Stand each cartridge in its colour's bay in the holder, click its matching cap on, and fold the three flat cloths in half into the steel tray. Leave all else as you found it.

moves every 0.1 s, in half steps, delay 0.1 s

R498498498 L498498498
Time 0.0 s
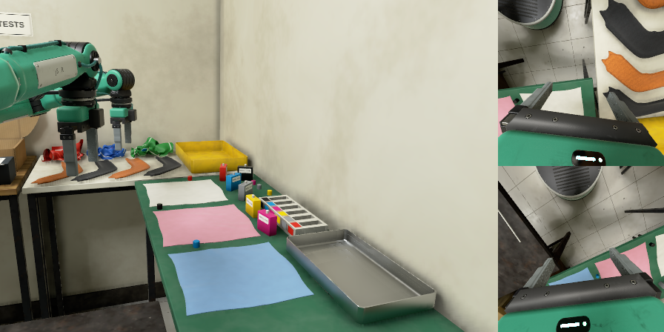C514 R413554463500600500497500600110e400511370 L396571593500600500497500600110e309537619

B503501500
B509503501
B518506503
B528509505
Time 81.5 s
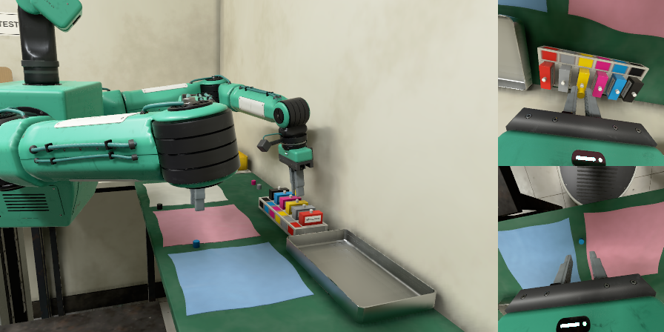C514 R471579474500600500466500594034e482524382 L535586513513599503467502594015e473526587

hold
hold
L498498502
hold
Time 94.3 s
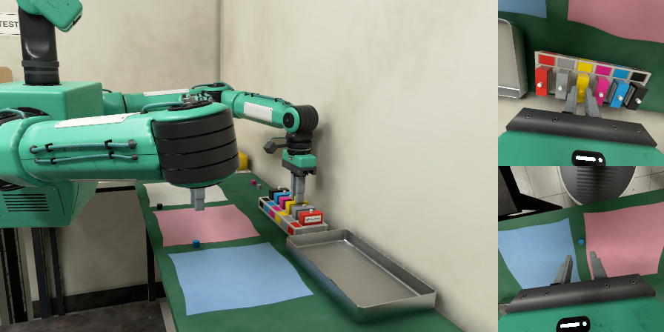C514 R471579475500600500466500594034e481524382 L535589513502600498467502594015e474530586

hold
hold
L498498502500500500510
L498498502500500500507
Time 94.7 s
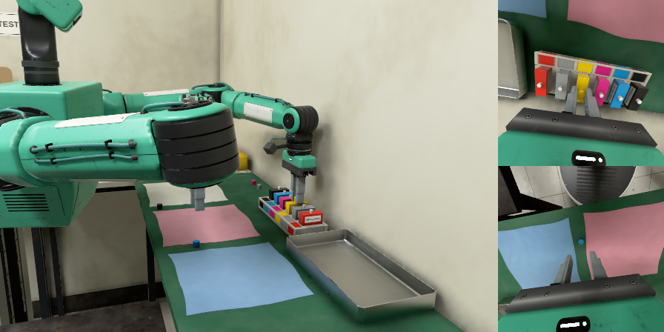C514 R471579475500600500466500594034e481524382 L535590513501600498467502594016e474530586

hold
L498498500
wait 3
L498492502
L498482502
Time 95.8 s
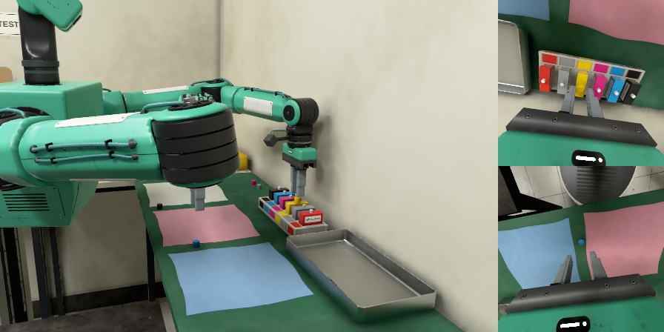C514 R471579474500600500466500594034e482523382 L534582514502600498467502594022e472525589

L472492589500500498500
L470496592e460496575
L470498592502500498500
L470498590
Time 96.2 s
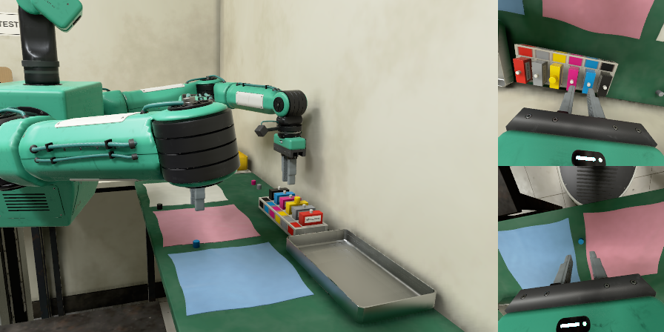C514 R471579475500600500466500594034e481524382 L528581533503600498467503594025e463525606

L470500590
L472500593502500498503
L472498593e448500559
L470498590e445496556
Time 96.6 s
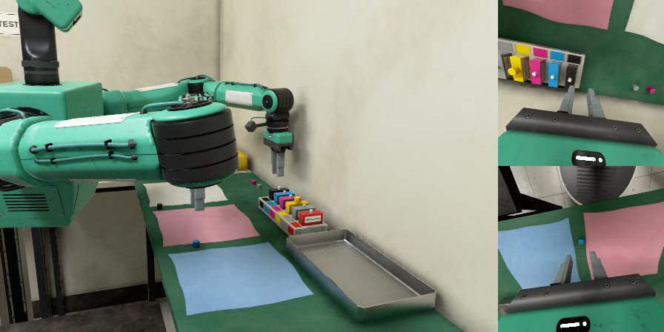C514 R471579475500600500466500594034e481524382 L522581554505600500467502594028e451526621

L470498590502500498500
L470498590
L472498591
L473502587502500500503
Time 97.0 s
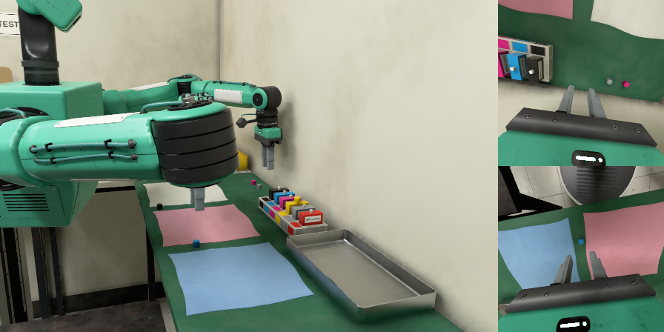C514 R471579475500600500466500594034e481524382 L516581574506600501467501594028e438527633

L474514575502500498500
L479530557
L489544533e480512513
L496548512
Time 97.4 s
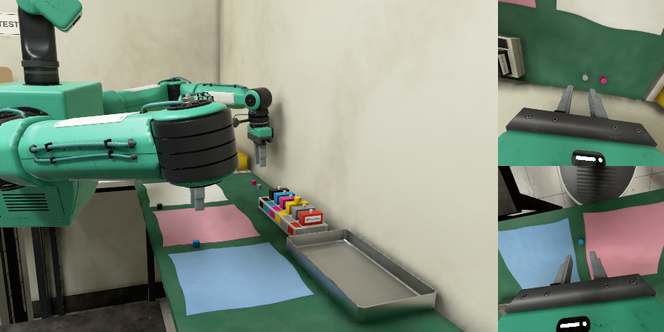C514 R471579475500600500466500594034e481524382 L511586589507600501467501594031e429530639

L498546502
L498544498
L498532498
L498518500
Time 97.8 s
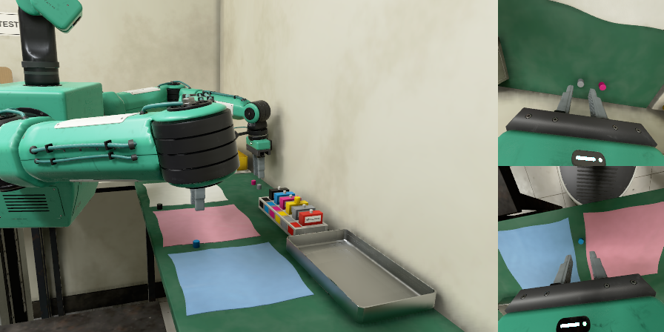C514 R471579475500600500466500594034e481524382 L511597590507600502467501594031e429533639

L498508500
L498502498
hold
hold
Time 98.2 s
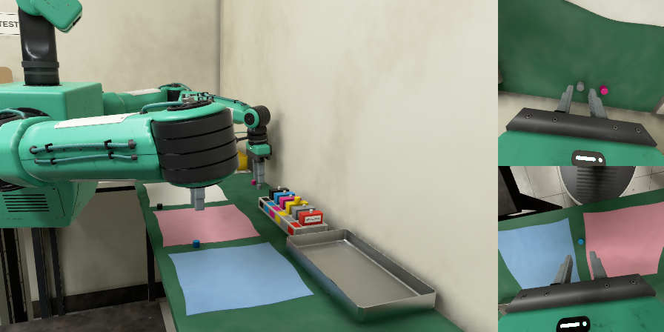C514 R471579475500600500466500594034e481524382 L511598590507600502467501594031e429534639

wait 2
L498500498
L498506498
L500512498
L500516498502500500500
L498516498
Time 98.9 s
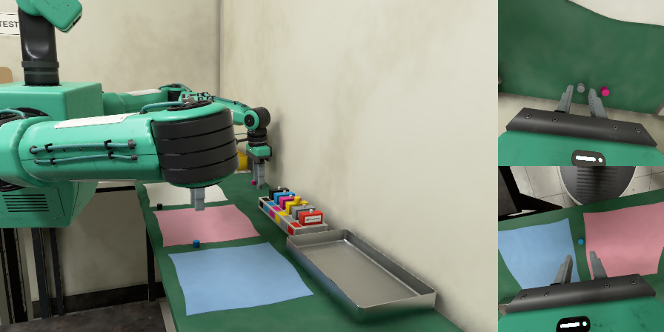C514 R471579475500600500466500594034e481524382 L512600590507600502467500594031e430535638

L498514498
L498510500
L498506500
hold
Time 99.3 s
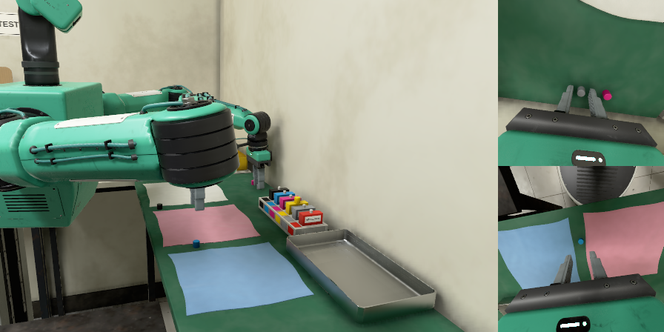C514 R471579475500600500466500594034e481524382 L511604590507600503467500594031e430536638

hold
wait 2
L498498498500500500469
hold
hold
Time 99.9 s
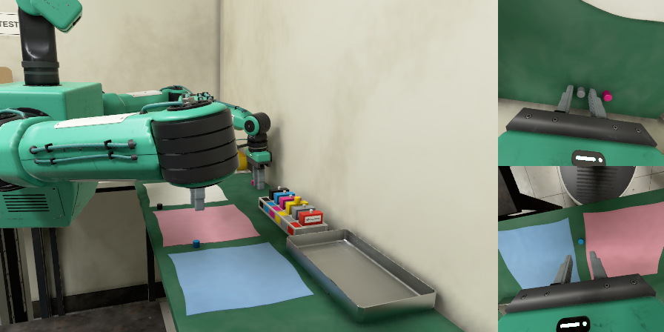C514 R471579475500600500466500594034e481524382 L511604590506600503467500594015e430536638

hold
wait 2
L498486500
L498470500
L498448498
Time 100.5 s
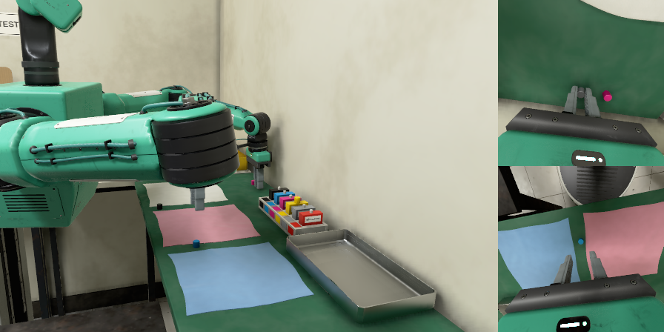C514 R471579475500600500466500594034e481524382 L511602590507600503467500594015e430535639

L498432498e500470498
L498422498
L501420494
L507434471
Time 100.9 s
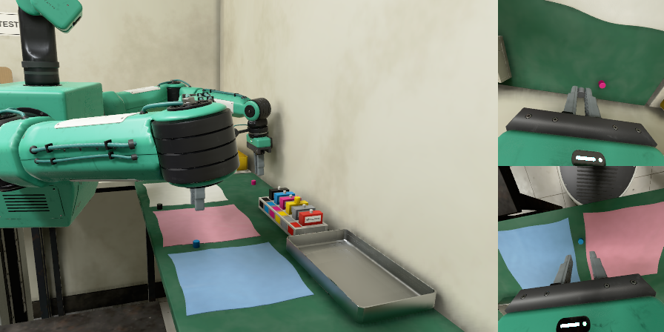C514 R471579475500600500466500594034e481524382 L512586589507600502467500594015e429529638

L515452444
L522474420
L526490409e564488453
L526498407498500500500e565486447
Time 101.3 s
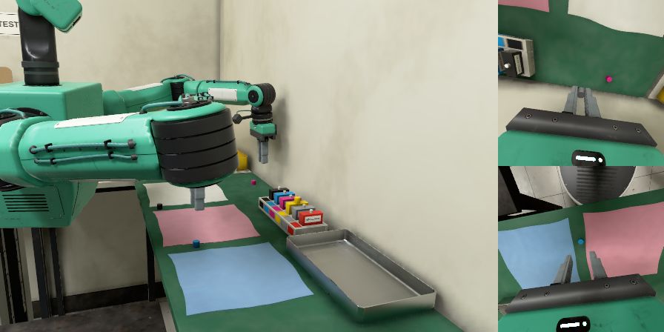C514 R471579475500600500466500594034e481524382 L516579574506600503467500594015e440526631

L526498407
L526498407
L526498407
L526498407
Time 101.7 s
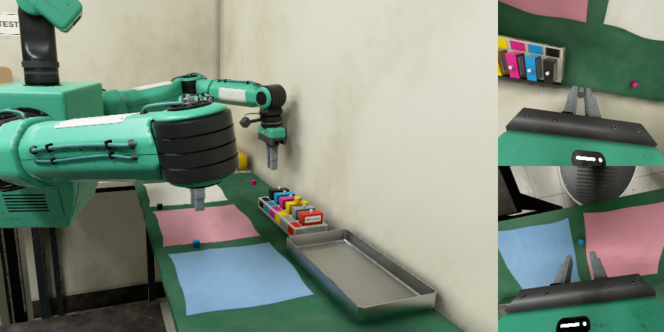C514 R471579475500600500466500594034e481524382 L522579556506600502467501594015e453524618

L526498407498500498500e555496432
L526498407e551494429
L524498407e547500428
L524498407e544502426
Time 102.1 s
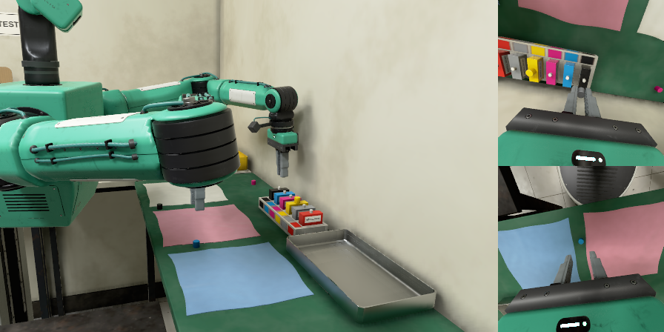C514 R471579475500600500466500594034e482524382 L529579533506600501467501594015e464524603

L526498407e543498418
L526498407498500498500
L526500409
L522506420
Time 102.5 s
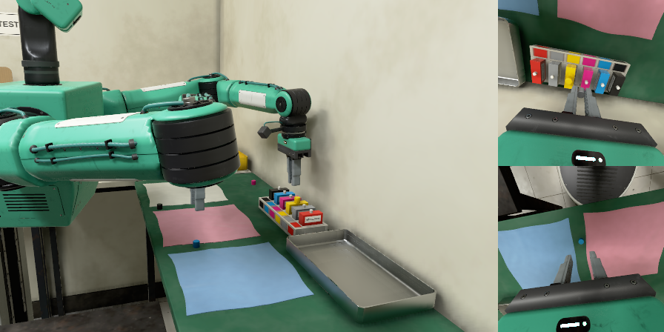C514 R471579475500600500466500594034e482524382 L534579515507600500467502594015e473524585

L518514436498500500500
L510522463
L502526488
L498522502e503510496
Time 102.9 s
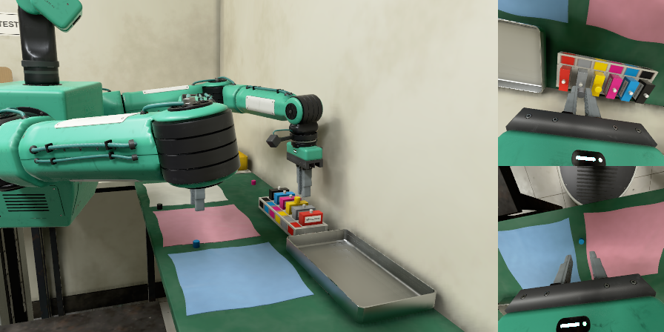C514 R471579474500600500466500594034e482524382 L538583503507600500467502594015e476527577

L497514504e500504500
hold
hold
hold
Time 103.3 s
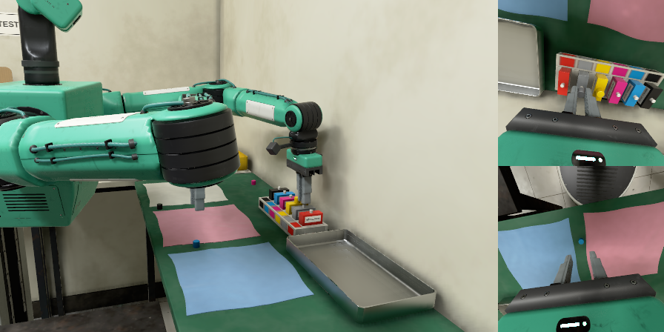C514 R471579474500600500466500594034e481523382 L538586504507600500467503594015e476527577

hold
hold
L498498502
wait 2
L498498502
hold
L496500501
L496502501
L498504502
L498504502
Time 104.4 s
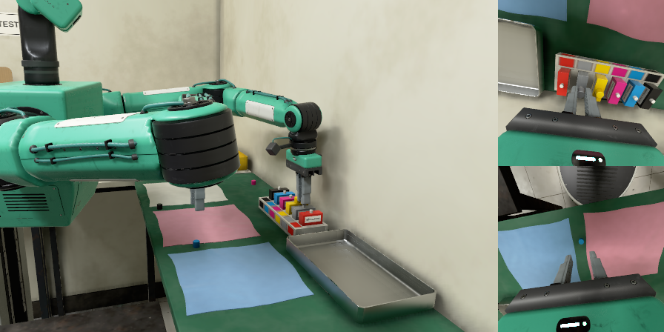C514 R471579475500600500466500594034e481524382 L538587504507600500467503594015e476528577

L498504502
L498502502
L498504502
hold
hold
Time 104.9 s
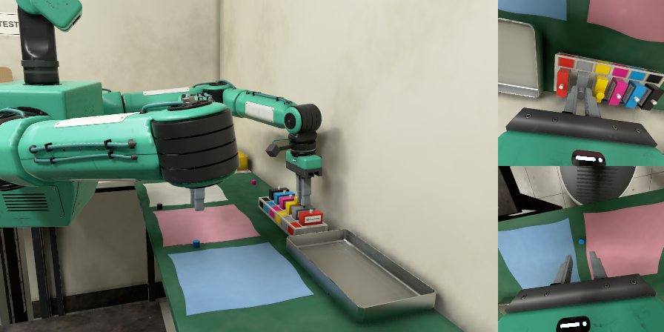C514 R471579474500600500466500594034e481524382 L538588504507600499467503594015e476528577

hold
L498504500
hold
hold
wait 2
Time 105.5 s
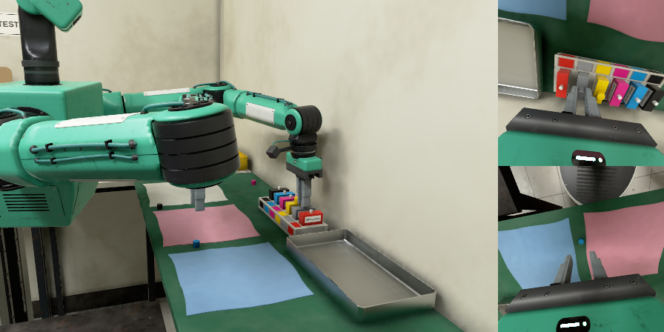C514 R471579475500600500466500594034e481524382 L538588504507600500467503594015e476528577

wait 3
L498502500
L498504500
L498504502
L498504502
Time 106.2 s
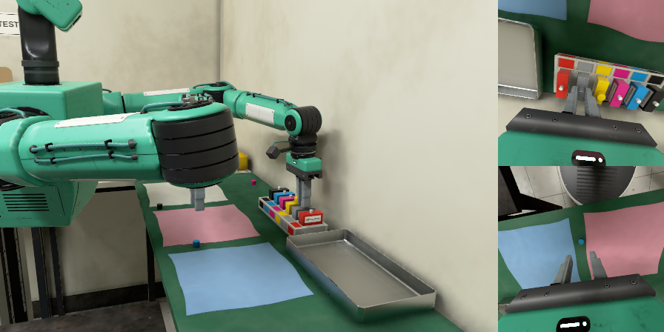C514 R471579474500600500466500594034e481523382 L538589504507600500467503594015e476529577

L498506502
L498508502
L498510502
L498512502
hold
L498514502
hold
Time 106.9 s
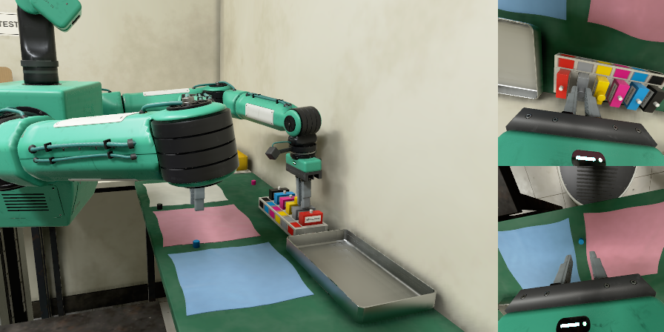C514 R471579474500600500466500594034e481524382 L538589504507600499467503594015e476529577

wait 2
L498510502
L498508502
L498506502
L498502502
L498498502
L498494502
L498492502
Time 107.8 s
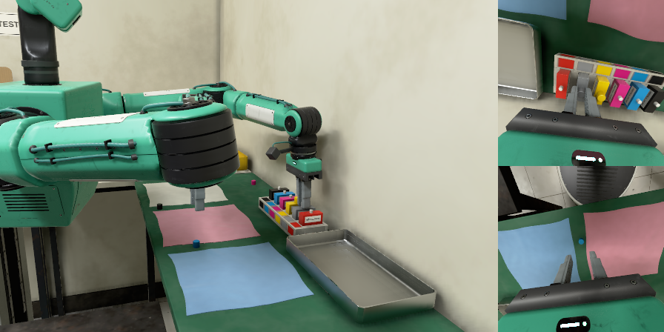C514 R471579474500600500466500594034e481524382 L538589504507600500467503594015e476529577

hold
hold
L498496500
hold
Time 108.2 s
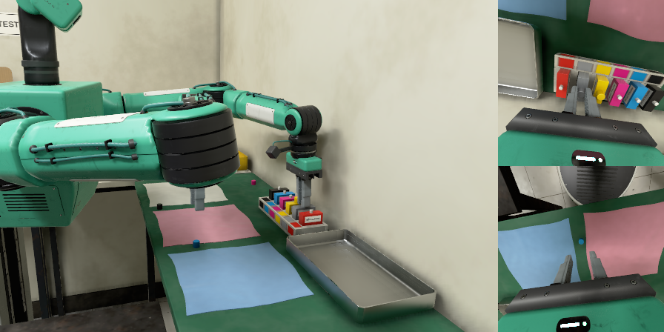C514 R471579475500600500466500594034e481523382 L538588504507600500467503594015e476529577

hold
L498500502
L498502502
L498502502
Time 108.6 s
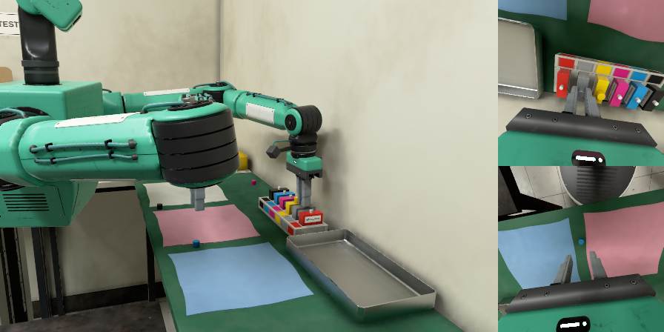C514 R471579475500600500466500594034e481523382 L538589504507600500467503594015e476529577

L498502502
hold
hold
hold
L498498500500500500510
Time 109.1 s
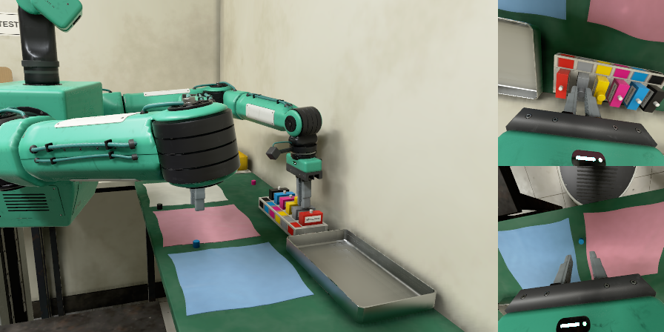C514 R471579475500600500466500594034e481523382 L538589504507600500467503594015e476529577

L498498500500500500508
hold
hold
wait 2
L498490502
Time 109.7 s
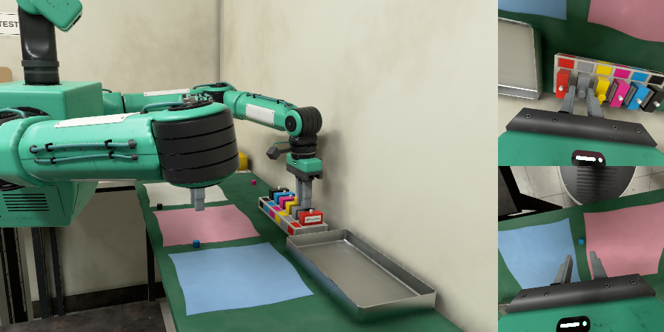C514 R471579475500600500466500594034e481524382 L538589504507600500467503594023e476529577

L498480502
L498466502
L495456507
L487460534e487474530
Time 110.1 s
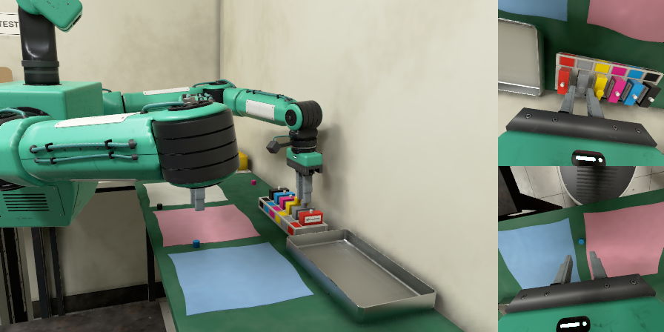C514 R471579474500600500466500594034e481524382 L538583504507600500467503594023e476526578

L478472565
L472486589
L469496596500500500503
L467500596
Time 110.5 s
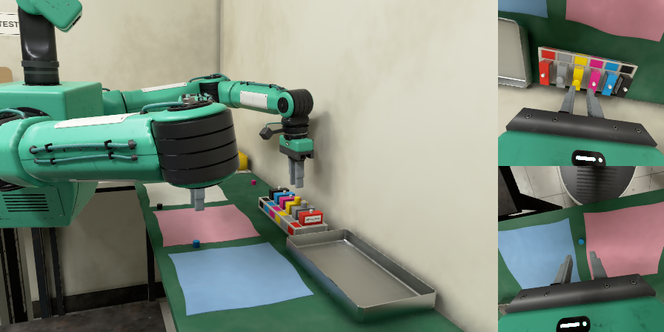C514 R471579475500600500466500594034e481524382 L532579521507600500467503594026e469524594

L467498594e458500578
L469498596502500500500e457500572
L469498596e453500570
L469500596
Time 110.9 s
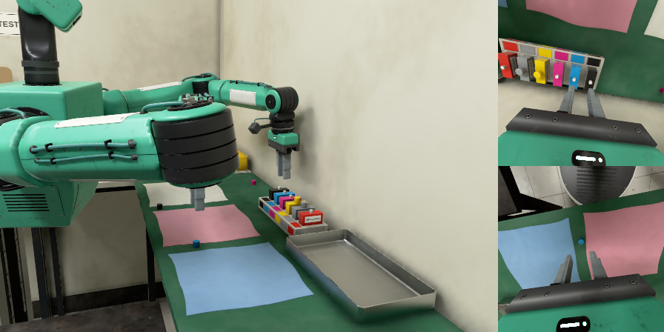C514 R471579475500600500466500594034e481524382 L526579542508600500467502594026e459524611

L469498594502500502503
L469498594
L469498594
L469498594e439502555
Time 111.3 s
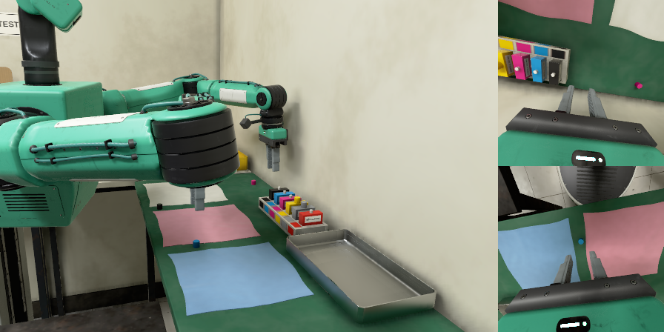C514 R471579475500600500466500594034e481524382 L519580563507600501467502594029e446526626

L469498594
L467498594502500500500
L469500594502500500503
L469500594
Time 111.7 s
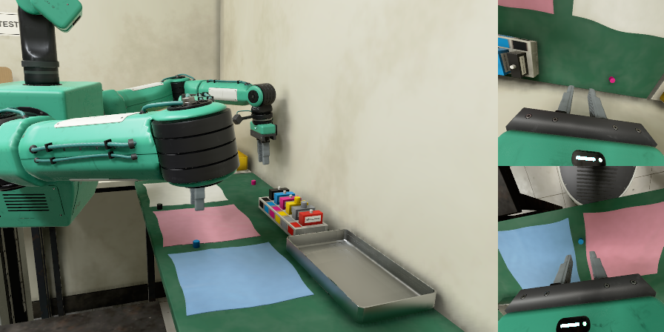C514 R471579475500600500466500594034e481524382 L513580584507600501467501594032e432527636

L470502590
L475518573e454510525
L482536554e467512517
L490546529e482514509
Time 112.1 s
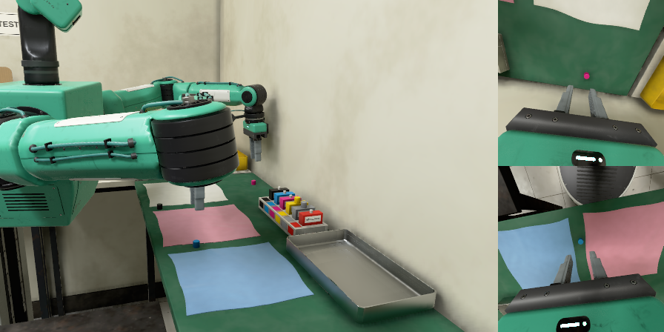C514 R471579475500600500466500594034e481524382 L507585602507600502467501594032e421530643

L497550508
L500548500
L498544498
L498534498
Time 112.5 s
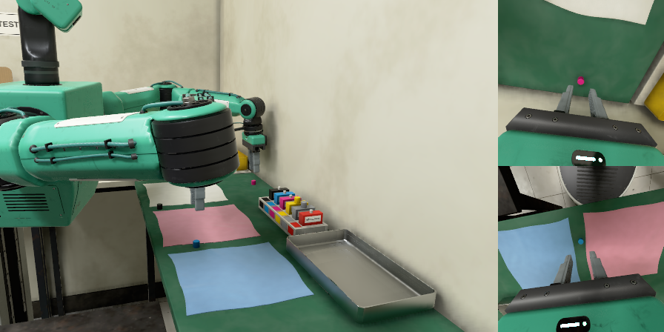C514 R471579475500600500466500594034e481524382 L507595603507600502467500594032e420534643

L498520498
L498508498
hold
hold
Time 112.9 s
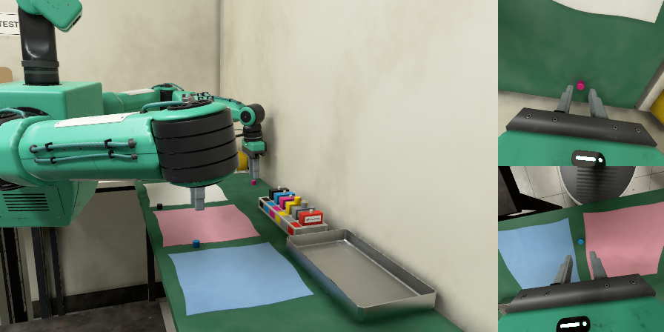C514 R471579475500600500466500594034e481524382 L507598603507600502467500594032e420535643

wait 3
L499496496
hold
hold
L498498498
hold
hold
L498502498
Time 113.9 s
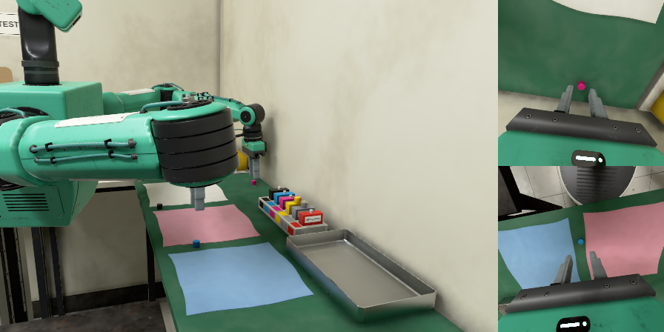C514 R471579475500600500466500594034e481524382 L507598602507600502467500594032e421535643

L496506497
L496512497
L496516497
L498516500
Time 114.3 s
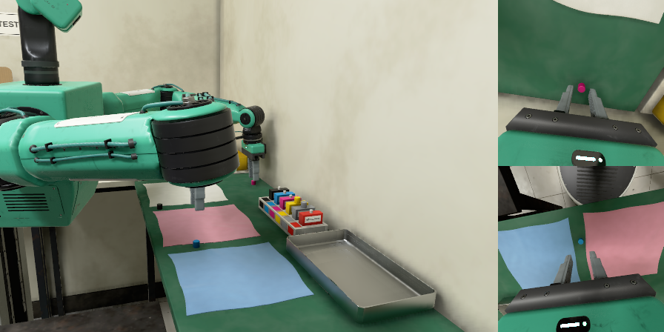C514 R471579475500600500466500594034e481524382 L507601602507600502467500594032e421536643

L498516500
L498512498
L498506498
hold
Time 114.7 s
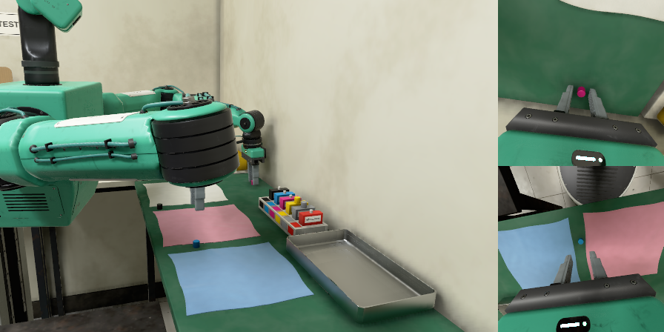C514 R471579475500600500466500594034e481524382 L507604602507600502467500594032e421537643

hold
hold
L498498498502500500469
hold
hold
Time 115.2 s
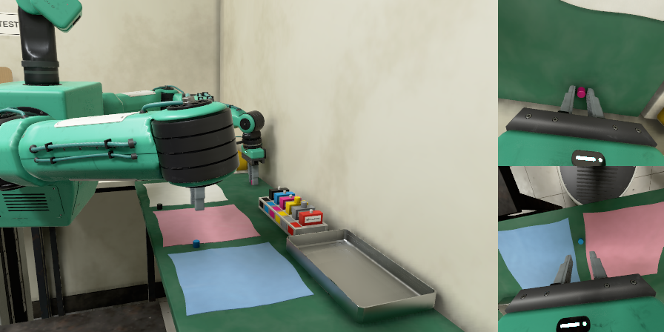C514 R471579475500600500466500594034e481524382 L507604602507600503467499594015e421537643

hold
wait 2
L498484500
L498470500
L498448498e502482498
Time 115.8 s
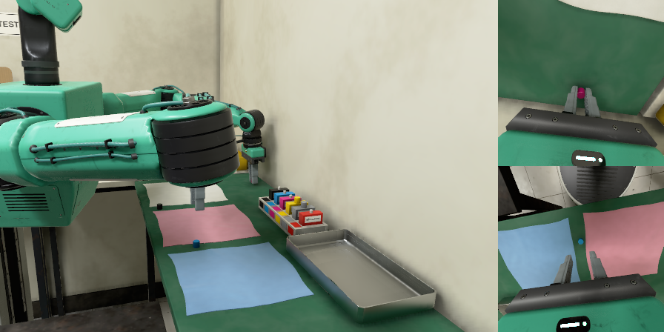C514 R471579475500600500466500594034e481524382 L507601602507600503467500594015e421536643

L498430498e505474497
L498416498e500472498
L499418492e507476495
L509434465e526478486
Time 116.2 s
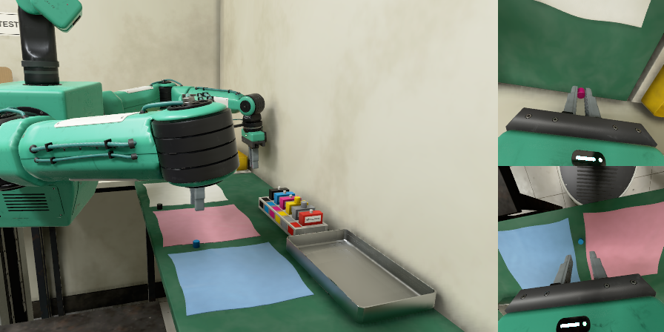C514 R471579475500600500466500594034e481524382 L507583601507600502467500594015e420530643

L518454436e551480473
L525476415e560484467
L527492405498500500500e565488461
L527498403
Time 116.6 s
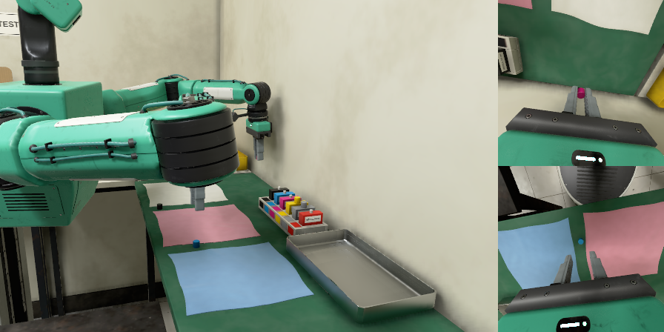C514 R471579475500600500466500594034e481524382 L512579585506600502467500594015e432527636

L527496403
L527498403
L527498403e565490443
L527498403498502498500
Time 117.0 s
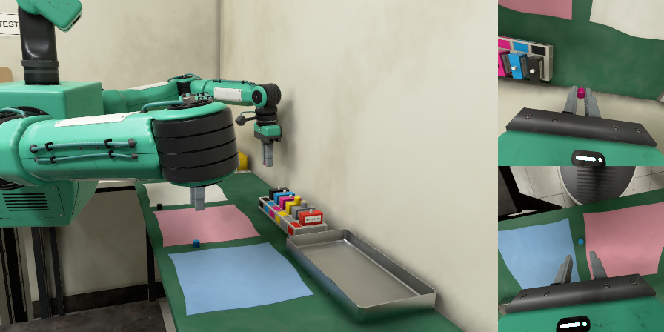C514 R471579475500600500466500594034e482524382 L519579564506600502467501594015e446525625

L527496403
L527498403498500500500
L527498403e555496432
L527498403498500498500e554494425
